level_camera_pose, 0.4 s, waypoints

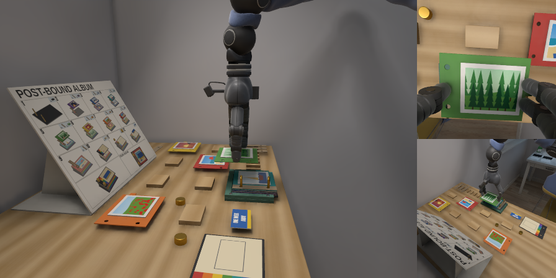R 73 190 710, 0 100 0, 14 0 99, 100, tips 0 -63 177, 15 59 178, -15 59 178. Base. Camera 295, 0 23 97, 100 1 0
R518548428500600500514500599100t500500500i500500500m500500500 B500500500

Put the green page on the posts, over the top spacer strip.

R530553428501600500514500599085t500509500i500495500m500492500
